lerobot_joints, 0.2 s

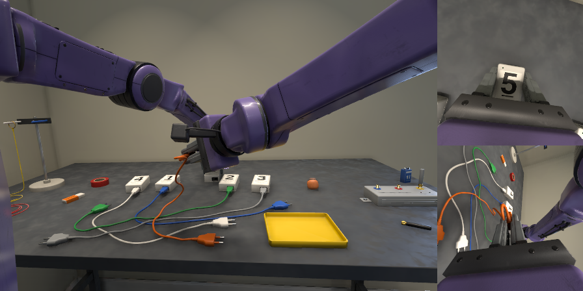R joints 97 -1 65 88 102 -3 -90, 417 285 179, 6 93 -37, 6 37 93, 10. L joints 87 20 -10 25 1 -37 -136, 708 554 29, 40 39 -83, 70 -72 0, 54. Torso joints 755. Camera 136 -117 287, 66 73 -18, 74 -67 -4
{"right_j1.pos": 96.6, "right_j2.pos": -1.5, "right_j3.pos": 65.4, "right_j4.pos": 88.4, "right_j5.pos": 102.1, "right_j6.pos": -3.2, "right_j7.pos": -90.3, "right_grip.pos": 11, "left_j1.pos": 87.4, "left_j2.pos": 19.5, "left_j3.pos": -10.1, "left_j4.pos": 25.1, "left_j5.pos": 1.1, "left_j6.pos": -37.5, "left_j7.pos": -136.1, "left_grip.pos": 58, "t1.pos": 754.6}

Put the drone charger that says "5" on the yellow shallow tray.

{"right_j1.pos": 97.3, "right_j2.pos": -1.6, "right_j3.pos": 64.7, "right_j4.pos": 88.7, "right_j5.pos": 103.1, "right_j6.pos": -4.0, "right_j7.pos": -90.2, "right_grip.pos": 0, "left_j1.pos": 96.2, "left_j2.pos": 18.7, "left_j3.pos": -12.2, "left_j4.pos": 35.5, "left_j5.pos": -0.7, "left_j6.pos": -34.9, "left_j7.pos": -136.7, "left_grip.pos": 47, "t1.pos": 754.7}
